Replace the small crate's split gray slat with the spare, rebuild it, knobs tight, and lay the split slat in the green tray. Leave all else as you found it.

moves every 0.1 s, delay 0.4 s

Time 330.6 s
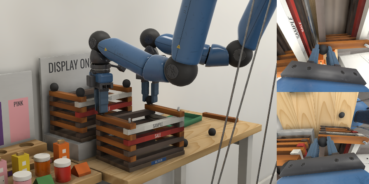C512 R512590647500600501583501444028e591544634 L470590609500600500546500411028e533548562

R500500499500443500500 L500501500500442500500
R500500499500452500500 L500501500500451500500
R500500499500464500510 L500501500500463500510
R500500500500485500500 L500501500500484500500
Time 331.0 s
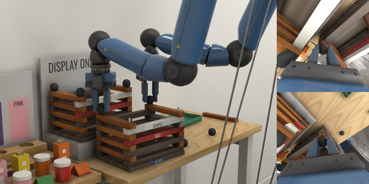C512 R512590647499600500596500528028e591544634 L470590609500600499598500480028e533548562

R500500500500507500500 L500501500500506500500
R500500500500527500500 L500501500500527500500
R500499500500541500500 L500500500500541500500
R500499500500550500500 L500499500500550500500
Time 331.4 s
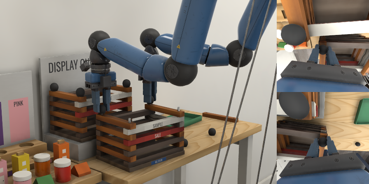C512 R512590647499600500543501590028e590544634 L470590609500600500580500559028e533548562

R501500500500556499500 L500499500500556500500
R501500500500558499500 L501500500500559500500
R500500500500559500500 L501500500500559500500
R500500500500559500500 L500500500500558500500
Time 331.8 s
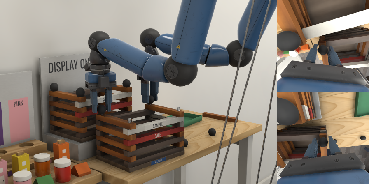C512 R512590647499600500571501570038e591544634 L470590609500600500596500530038e533548562

R500500500500558500500 L500500500500558500500
R500499500500558500500 L500500500500558500500
R500499500500559500500 L500500500500559500500
R500500500500558500500 L500500500500558500500
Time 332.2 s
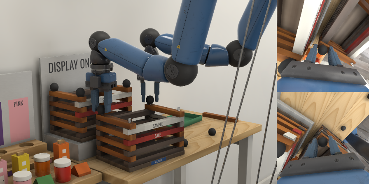C512 R512590647500600500600500491038e590544634 L470590609500600499584500446038e533548562

R500500499500558500500 L500500500500558500500
R500500499500558500500 L500500499500558499500
R500499500500558500500 L500500499500558499500
R500500500500554500500 L500500500500554500500
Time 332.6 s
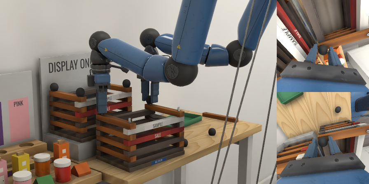C512 R512590647500600500556500417038e590544634 L470590609499600500511500401038e533548562

R500500500500547500461 L500500501500547500462
R501500500500533500500 L500499500500533500500
R501499500500519500500 L500499500500519500500
R500499500500508500500 L501500500500508500500
